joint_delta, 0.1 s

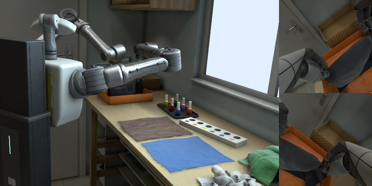R joints 91 56 -74 98 100 -57 2, 696 -105 122, -2 -4 -100, 52 85 -5, 0, tips 19 51 133, 24 65 134, 6 58 139, -12 55 132. L joints 126 29 -101 115 106 -88 159, 530 -17 108, -3 -5 -100, -51 -86 5, 1, tips 20 -56 132, 25 -71 135, 7 -77 134, -11 -71 131. Torso joints 529. Base. Camera -910 -1016 517, 84 47 -25, 50 -86 5

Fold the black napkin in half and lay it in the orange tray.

R502485498484502492496500t501511496i500497499m500490494r500500500 L493513496502493505488499t500493497i499505499m500500500r500500500 B500500500
